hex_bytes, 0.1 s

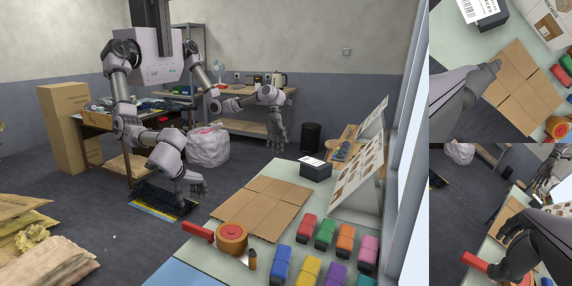R -107 488 769, 1 100 0, 56 0 83, 46, tips 15 16 124, 23 78 126, 5 77 125, -14 78 122, -35 78 110. L 247 410 1132, -52 40 -76, -39 -90 -20, 30, tips 56 -104 74, 30 -143 97, 5 -153 102, -20 -144 98, -44 -122 85. Base. Camera 646, -1 35 94, 100 3 0

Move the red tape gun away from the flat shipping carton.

8037F48678008008008418008008008008008008008008008008008008008008007F07A282A800800800B28800800800800800800800800800800800800800800800800800800
